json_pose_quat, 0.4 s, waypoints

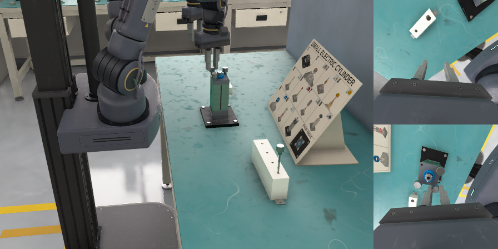R 365 27 191, 0 0 -100, -95 -32 0, 17. L 340 273 223, 0 0 -100, -71 -71 0, 43. Base. Camera 136 -1270 680, 9 87 -48, 99 -11 -1
{"right": {"position": [0.365, 0.027, 0.191], "rotation": [0.001, -0.812, 0.583, 0.002], "gripper": 0.017}, "left": {"position": [0.340, 0.273, 0.223], "rotation": [0.000, -0.924, 0.382, 0.000], "gripper": 0.043}, "base": [0.000, 0.000, 0.000]}

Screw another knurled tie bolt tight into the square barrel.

{"right": {"position": [0.366, 0.026, 0.190], "rotation": [-0.001, -0.480, 0.877, 0.001], "gripper": 0.010}, "left": {"position": [0.340, 0.274, 0.224]}}
